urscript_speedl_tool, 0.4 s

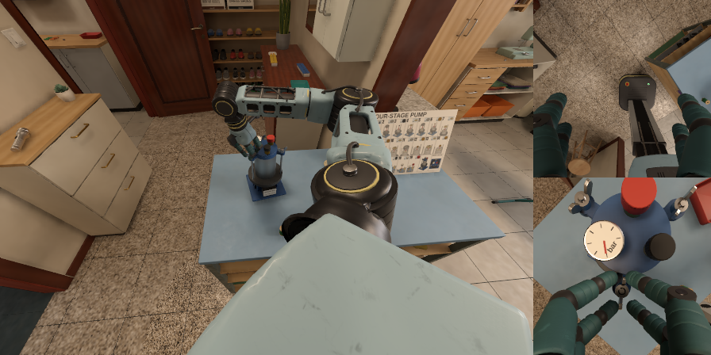R -57 442 491, 20 97 16, 77 -5 -64, 7, tips 19 -12 131, 19 11 131, -19 13 131, -19 -12 131. L -424 136 -17, 0 100 0, 55 0 84, 112, tips 19 66 131, 19 -66 131, -19 -66 131, -19 66 131. Base. Head -57 50. Camera 696, 0 77 64, 100 0 0

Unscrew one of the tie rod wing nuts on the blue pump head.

speedl(in_tool([0.014, 0.002, -0.049, 0.00, 0.00, 0.80]), a=5) # right
rq_move(240) # right
set_thumb([0.000, 0.000, 0.000]) # right
set_index([0.000, 0.003, 0.002]) # right
set_middle([0.000, 0.000, 0.000]) # right
set_ring([0.000, 0.000, 0.000]) # right
speedl(in_tool([0.000, 0.000, 0.000, 0.00, 0.00, 0.00]), a=5) # left
rq_move(0) # left
set_thumb([0.000, 0.000, 0.000]) # left
set_index([0.000, 0.000, 0.000]) # left
set_middle([0.000, 0.000, 0.000]) # left
set_ring([0.000, 0.000, 0.000]) # left
set_base([0.000, 0.000, 0.000])
set_head([0.00, 0.00])
